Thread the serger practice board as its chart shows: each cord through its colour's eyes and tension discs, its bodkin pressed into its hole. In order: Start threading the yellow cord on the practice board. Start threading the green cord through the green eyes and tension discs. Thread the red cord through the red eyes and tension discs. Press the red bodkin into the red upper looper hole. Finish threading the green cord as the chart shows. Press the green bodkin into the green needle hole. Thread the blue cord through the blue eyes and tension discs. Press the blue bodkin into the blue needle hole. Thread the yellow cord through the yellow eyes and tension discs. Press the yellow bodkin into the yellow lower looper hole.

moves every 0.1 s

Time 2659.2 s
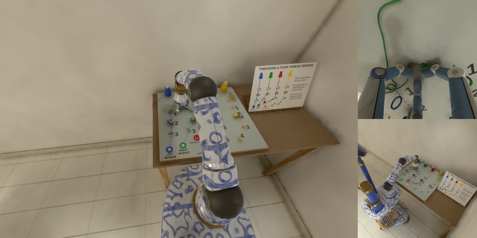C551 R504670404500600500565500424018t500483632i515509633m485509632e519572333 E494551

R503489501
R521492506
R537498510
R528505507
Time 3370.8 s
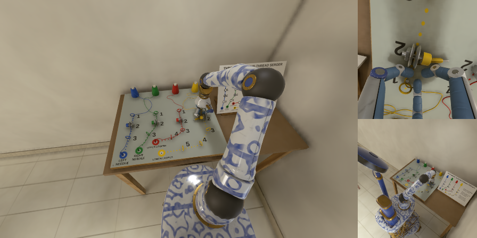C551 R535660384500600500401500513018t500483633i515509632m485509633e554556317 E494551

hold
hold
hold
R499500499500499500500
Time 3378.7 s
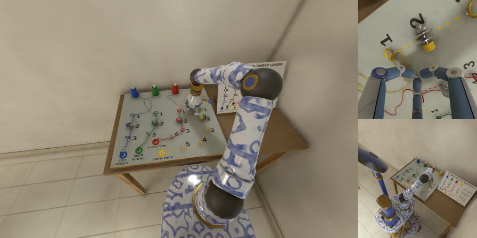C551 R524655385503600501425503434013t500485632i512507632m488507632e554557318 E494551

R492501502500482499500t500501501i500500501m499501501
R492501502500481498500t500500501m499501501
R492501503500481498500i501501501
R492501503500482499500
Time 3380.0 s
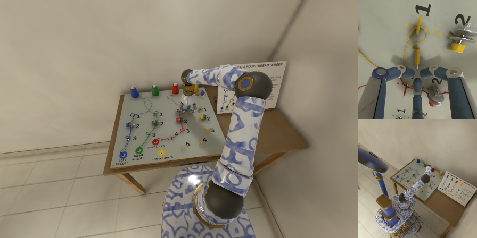C551 R516657388507600502483503401013t500485633i513507632m488507633e554563324 E494551

R500503499500499500500
R500508499500498500500
R500511500
R500511500
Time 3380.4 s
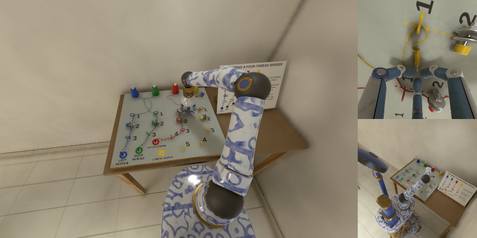C551 R516660388507600502485503401013t500485633i513507633m488507633e554564325 E494551

R499509500
R500508500
R500506500
R500504500
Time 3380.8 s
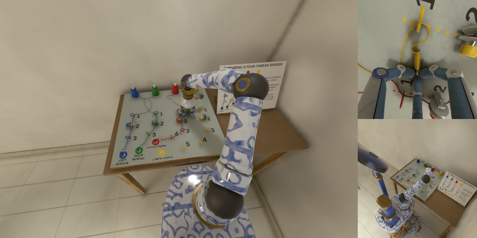C551 R516664388507600502485503401013t500485633i513507633m488507633e554565327 E494551

hold
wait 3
R501499501m499500500
hold
R500501500
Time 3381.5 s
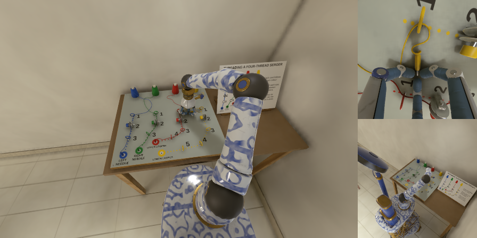C551 R516664388507600502485503401013t500485633i513507633m487507633e554565327 E494551

hold
hold
Rm500500501
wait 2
Rt500505500i496497500m504498501
Rm504498500
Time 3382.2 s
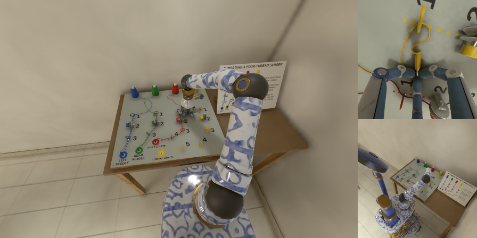C551 R516664388507600502485503401009t500488633i511506633m489506633e554566327 E494551

Rt500505500i496498500m504498500
Rt500505500i495498500m504498500
Rt500500499i499500500m504498500
Rt500499500i501500500m504498500
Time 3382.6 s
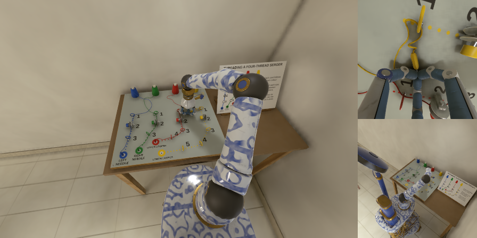C551 R516664388507600502485503401001t500491633i508505633m493504633e554566327 E494551

Rt500502499i498499499m501499499
Rt500504498i496498497m502499497
hold
Rm502499498
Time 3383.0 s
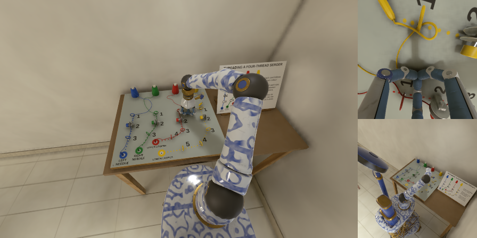C551 R516664388507600502485503401000t500492632i507504632m494504632e554566327 E494551

Ri497498498
hold
hold
hold
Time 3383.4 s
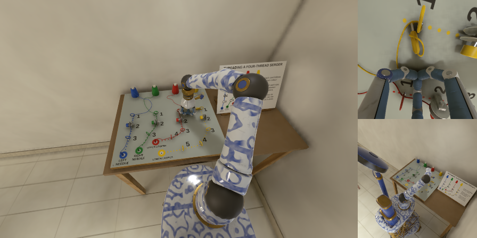C551 R516664388507600502485503401000t500492632i507504632m494504632e554566327 E494551

R500497500t500502499m502499499
R500495500
R500494500
R500494500
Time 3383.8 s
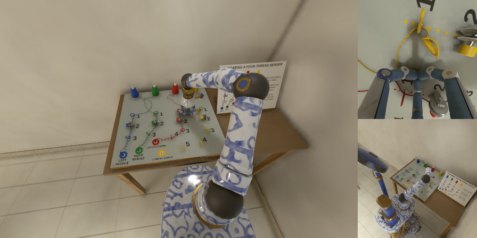C551 R516662388507600502485503401000t500492632i507504632m493504632e554565326 E494551

R500494500
R500495500
hold
hold
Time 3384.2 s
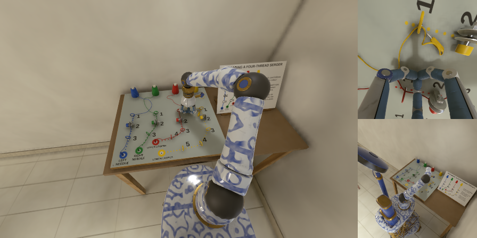C551 R516661388507600502485503401000t500492632i507504632m493504632e554564326 E494551

hold
hold
hold
hold
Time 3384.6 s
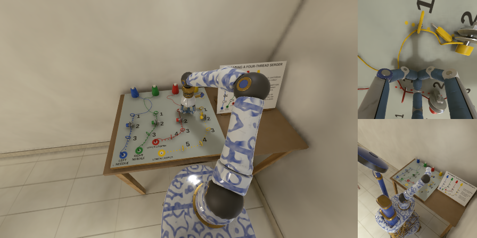C551 R516661388507600502485503401000t500492632i507504632m493504632e554564326 E494551

hold
hold
hold
hold
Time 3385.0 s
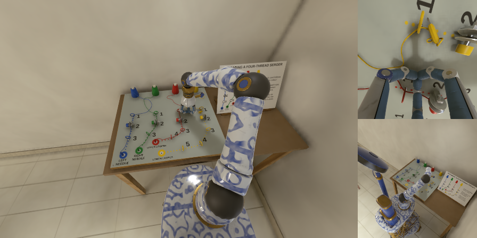C551 R516661388507600502485503401000t500492632i507504632m493504632e554564326 E494551

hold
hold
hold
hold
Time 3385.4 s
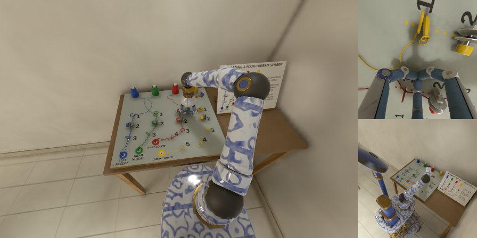C551 R516661388507600502485503401000t500492632i507504632m493504632e554564326 E494551

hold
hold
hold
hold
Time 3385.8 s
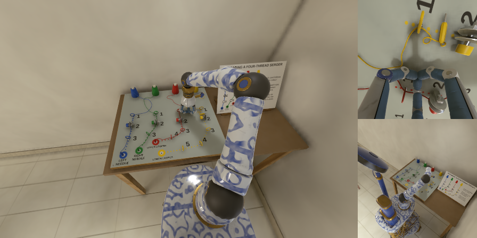C551 R516661388507600502485503401000t500492632i507504632m493504632e554564326 E494551

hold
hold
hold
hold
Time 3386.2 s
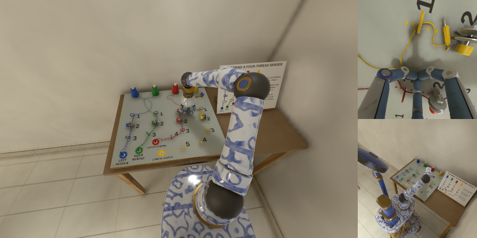C551 R516661388507600502485503401000t500492632i507504632m493504632e554564326 E494551

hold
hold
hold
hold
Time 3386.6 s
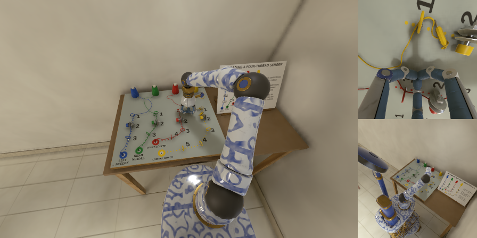C551 R516661388507600502485503401000t500492632i507504632m493504632e554564326 E494551

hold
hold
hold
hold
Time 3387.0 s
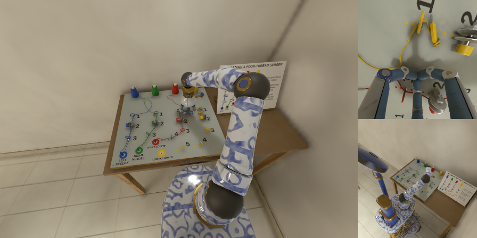C551 R516661388507600502485503401000t500492632i507504632m493504632e554564326 E494551

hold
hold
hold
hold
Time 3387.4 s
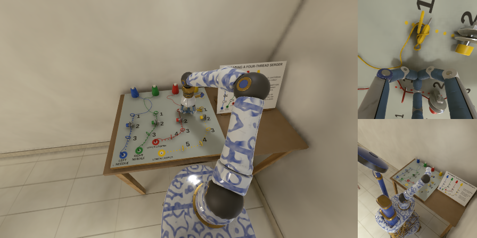C551 R516661388507600502485503401000t500492632i507504632m493504632e554564326 E494551

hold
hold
R501499500500502500500
R507497502501508501500t500501499i499499499m501499499
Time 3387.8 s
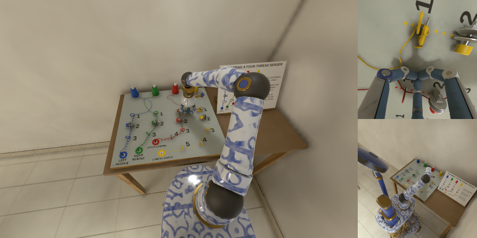C551 R517660388507600502482503402000t500492632i507504632m493504632e554564326 E494551

R512495505501514502500t500496500i502501500m497502500
R514494506500517502500t500492500i506503500m493504500
R515495506500517502500t500491501i507504501m492504501
R515495506500517502500
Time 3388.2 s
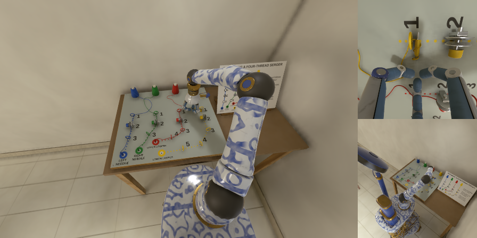C551 R523658390504600502458503409014t500484633i512507633m487507632e556563324 E494551

R515496506500518502500t500497500i503502500
R514497507500518501500
R515497506500517501500
R515499506500517502500
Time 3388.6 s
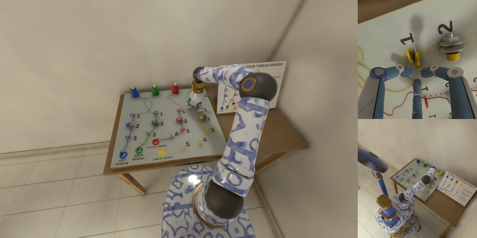C551 R529657393502600501435502424018t500483632i514508632m485508633e557563324 E494551

R515501506499517502500
R513506506499516501500
R511510505500514501500
R507508503500509501500
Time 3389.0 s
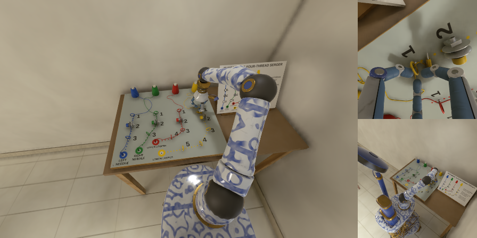C551 R534660395500600500420500440018t500483632i514508632m485508633e558565325 E494551

hold
hold
hold
hold
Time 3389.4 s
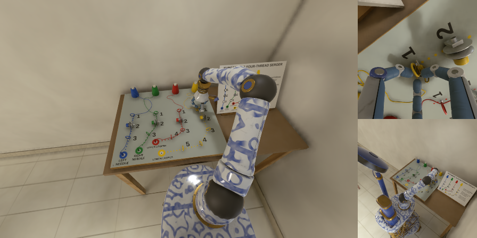C551 R534660395500600500419500441018t500483632i514508632m485508633e559565325 E494551

hold
hold
hold
R500501500
